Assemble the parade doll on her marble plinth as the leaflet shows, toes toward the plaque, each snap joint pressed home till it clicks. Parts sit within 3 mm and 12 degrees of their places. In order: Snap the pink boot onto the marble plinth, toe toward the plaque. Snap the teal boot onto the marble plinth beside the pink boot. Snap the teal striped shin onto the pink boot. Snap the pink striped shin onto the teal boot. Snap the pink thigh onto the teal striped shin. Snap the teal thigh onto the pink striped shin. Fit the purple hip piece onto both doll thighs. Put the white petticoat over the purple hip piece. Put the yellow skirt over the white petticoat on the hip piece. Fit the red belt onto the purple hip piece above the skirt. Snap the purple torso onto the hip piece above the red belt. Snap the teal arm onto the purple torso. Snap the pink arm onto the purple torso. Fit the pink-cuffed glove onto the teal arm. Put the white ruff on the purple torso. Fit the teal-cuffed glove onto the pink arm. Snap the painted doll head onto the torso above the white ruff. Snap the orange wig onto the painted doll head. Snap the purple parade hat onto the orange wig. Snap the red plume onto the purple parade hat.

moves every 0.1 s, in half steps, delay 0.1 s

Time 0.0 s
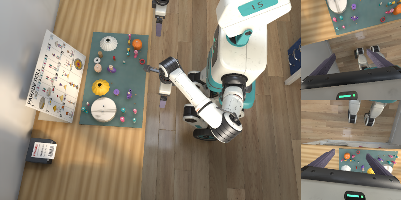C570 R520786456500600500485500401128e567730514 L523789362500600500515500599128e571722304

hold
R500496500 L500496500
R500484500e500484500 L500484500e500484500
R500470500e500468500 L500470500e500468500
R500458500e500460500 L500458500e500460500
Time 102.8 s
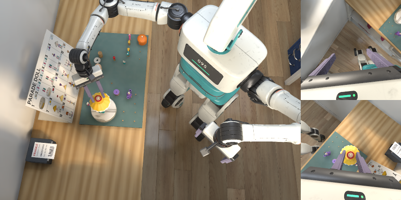C570 R444802361517592465410500455043e460748453 L565761294500600500432500573128e640694296

R528462515507504502500
R549496529510504505500
R562536540518508508500
R571568546527512511500
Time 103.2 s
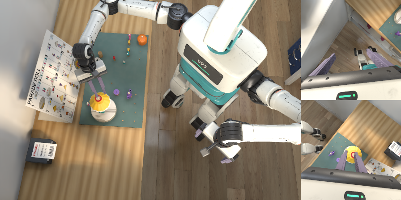C570 R451797365513595470409499458028e461746457 L565761294500600500432500573128e640694296

R573584549534514513500
R572586551538516511500e492504474
R569588548535514508500e491512464 Le501502501
R566588545529512508500e493522463
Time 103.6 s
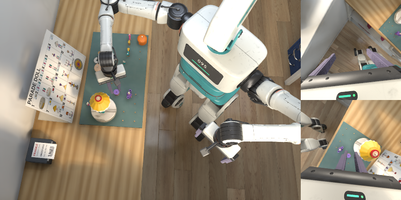C570 R467815376501600495405500469028e460748453 L565761294500600500432500573128e640694296

R555584536522510506500e496532466
R540576525515506505500e497528473
R521556513508504500500e499522484
R507534504
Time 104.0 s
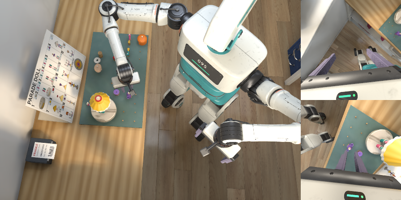C570 R478833383497599510403500475028e459754447 L565761294500600500432500573128e640694296

R500516500
R499506499
hold
hold
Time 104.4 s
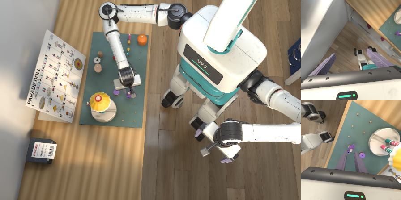C570 R478836383498599511403500475028e459755447 L565761294500600500432500573128e640694296

hold
R500514500
R500532500499498501500
R500538500
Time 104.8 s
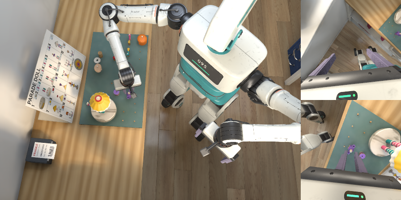C570 R478840383497599510403500475028e460757447 L565761294500600500432500573128e640694296

R500532500500500500472
R501518501500500500500
hold
R500500500
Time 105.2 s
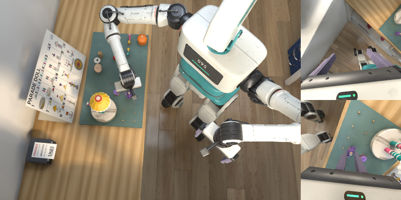C570 R478844383497599510403500474014e460759447 L565761294500600500432500573128e640694296

hold
hold
R500498500
R500488500
R499472499500502500500
